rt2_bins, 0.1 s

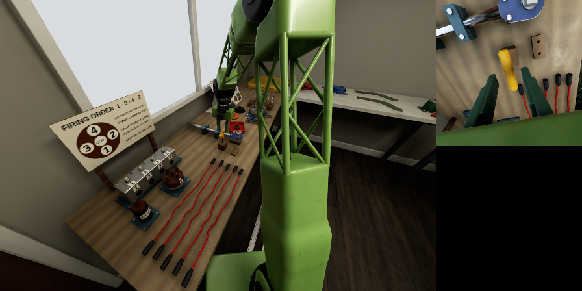R 722 112 134, 0 0 -100, -53 -85 0, 40. Base. Head -4 40. Camera 25 188 605, 77 -6 -64, -7 -100 0

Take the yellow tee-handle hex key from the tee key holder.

0 128 128 112 128 128 128 164 128 128 128 128 128
